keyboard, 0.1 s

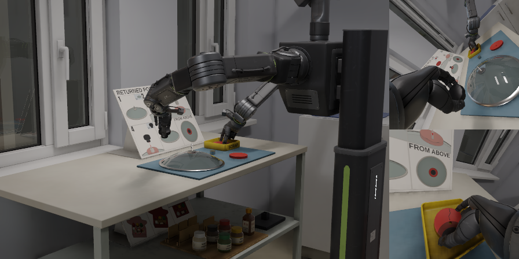R 119 465 2258, -37 93 -4, -12 -1 99, 44, tips 15 1 105, 12 78 106, 5 38 52, -8 36 47, -18 35 42. L -100 338 1853, -5 94 34, -14 33 -93, 34, tips 13 -17 104, 18 -63 105, 4 -64 105, -10 -58 103, -23 -59 92. Base. Camera 494, 0 18 98, 100 0 0

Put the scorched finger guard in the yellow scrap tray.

R> x15 L> x15
